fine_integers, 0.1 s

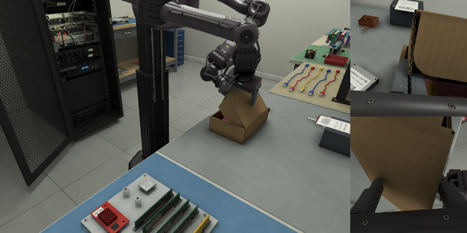R 538 -14 131, -22 43 -87, -97 -20 14, 77. L 512 72 90, 92 23 -31, 25 -97 4, 2. Base. Camera 1017 -733 520, -67 54 -50, 63 78 0
53795,-1393,13071,-21887,18448,6828,7733,51165,7234,9037,-24297,-3494,-17685,230,0,0,0

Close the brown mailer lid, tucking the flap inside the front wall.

53778,-1514,12913,-21921,18462,6768,7684,51212,7156,9150,-24210,-3486,-17722,2430,-3,-5,0
